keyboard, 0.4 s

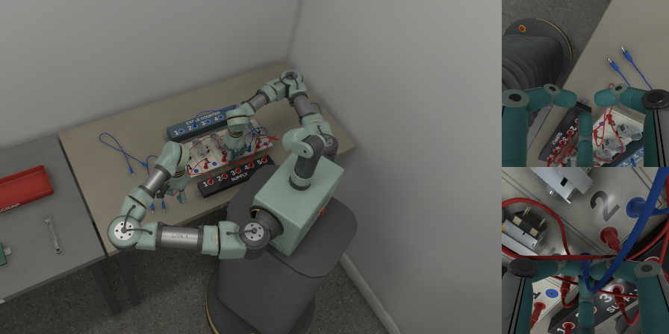R 92 1491 1104, 0 100 1, 64 1 -77, 6, tips 0 -13 134, 8 10 133, -6 5 131. L -108 1354 812, 0 100 1, -100 0 0, 24, tips 0 20 133, 17 -10 132, -17 -10 133. Base. Camera 1540, 9 81 57, 99 -11 0

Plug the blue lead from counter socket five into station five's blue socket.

R> a1 f1 w1 z8 thumb 0 -9 2 index 8 7 3 middle -9 4 2
